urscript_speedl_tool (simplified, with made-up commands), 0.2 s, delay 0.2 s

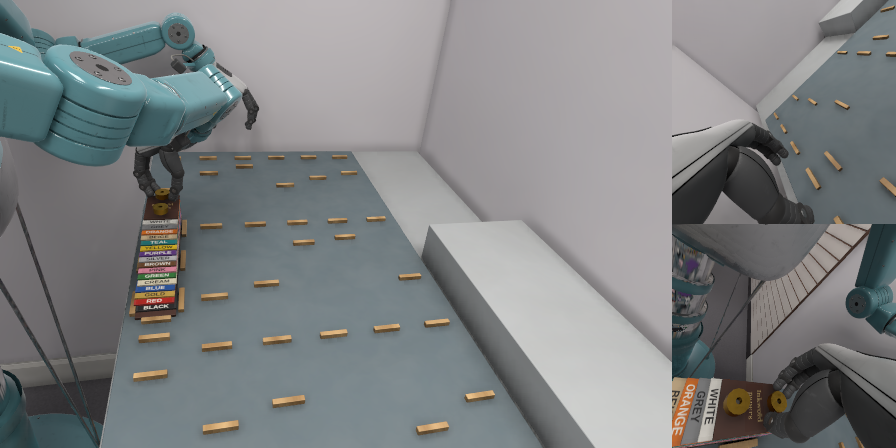R -270 429 756, 0 100 0, -92 0 39, 28, tips 15 26 124, 24 68 125, 6 69 125. L -206 408 1069, 0 100 0, -97 0 -24, 66, tips 15 -7 124, 21 -87 126, 4 -87 125. Base. Camera 512, 5 52 85, 99 -10 0

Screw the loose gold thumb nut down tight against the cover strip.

right: speedl(in_tool([0.000, 0.000, 0.000, 0.00, 0.00, 0.00]), a=5)
right: rq_move(226)
right: set_thumb([-0.001, 0.047, 0.005])
right: set_index([-0.005, -0.050, 0.005])
right: set_middle([0.000, -0.055, 0.000])
left: speedl(in_tool([0.000, 0.000, 0.000, 0.00, 0.00, 0.00]), a=5)
left: rq_move(81)
left: set_thumb([0.000, 0.000, 0.000])
left: set_index([0.000, 0.000, 0.000])
left: set_middle([0.000, 0.000, 0.000])
set_base([0.000, 0.000, 0.00])
